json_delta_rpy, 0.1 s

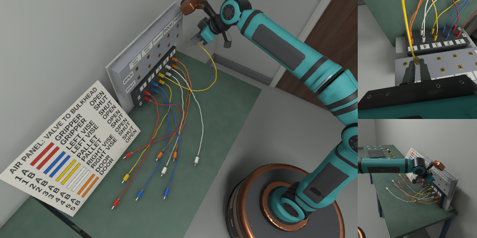R 832 -103 258, 61 18 -77, -27 96 1, 14. Camera 429 518 897, 29 -39 -87, -78 -62 2

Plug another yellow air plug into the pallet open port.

{"arm": {"position": {"x": 11.7, "y": -9.0, "z": 3.3}, "rotation": {"roll": 0.2, "pitch": -0.1, "yaw": -1.7}, "grip": 0.00}}
